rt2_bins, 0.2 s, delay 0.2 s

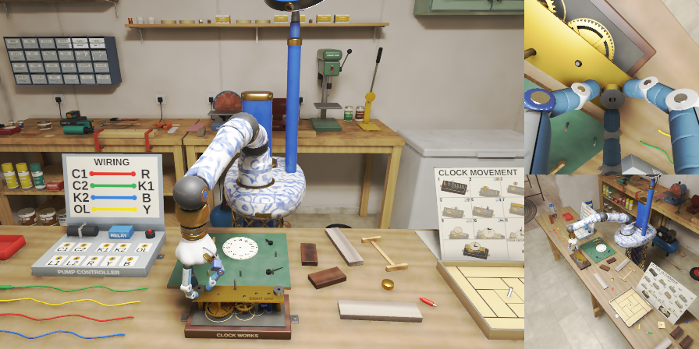R 681 -103 98, 1 0 -100, 19 -98 0, 29, tips 0 -22 146, 20 11 146, -19 12 146. Base. Camera 1315 72 651, -93 -3 -38, -3 100 0

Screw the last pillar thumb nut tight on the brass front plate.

0 128 128 128 128 128 218 202 128 128 128 128 128 128 128 128 128 128 128 128
